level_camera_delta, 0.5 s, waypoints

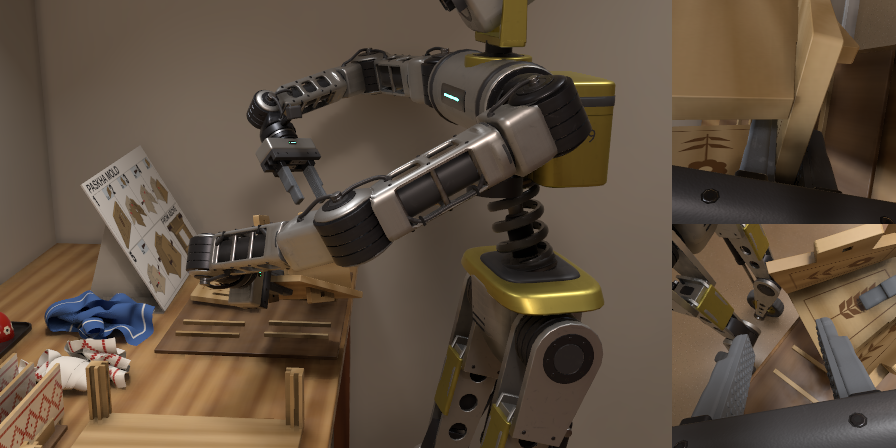R -48 374 1523, 43 68 -60, -74 -12 -66, 46. L -86 497 1380, 51 47 71, -9 86 -51, 11. Base. Camera 1388, 0 27 96, 100 0 0

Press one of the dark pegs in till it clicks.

R483573672554510532491 L500499500501500500489 B500500500
